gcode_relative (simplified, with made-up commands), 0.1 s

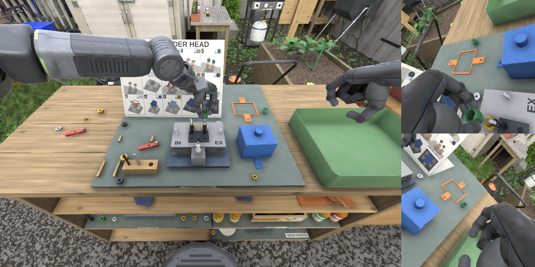R 368 -328 246, 0 0 -100, 97 26 0, 16, tips 17 25 106, 18 69 107, 6 44 74, -10 40 66, -21 39 60. L 490 -16 147, 0 -1 -100, -65 76 0, 15, tips 15 -30 125, 25 -60 126, 7 -61 125, -10 -43 56, -22 -42 51. Base. Head 0 45. Camera 72 -3 494, 68 0 -73, 0 -100 0

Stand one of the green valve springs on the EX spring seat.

T1 G91 G1 X0.0 Y0.0 Z0.0 A0.0 B0.0 C0.0 S15.3
T2 G91 G1 X0.0 Y0.0 Z-3.1 A-0.5 B0.2 C0.0 S0.5
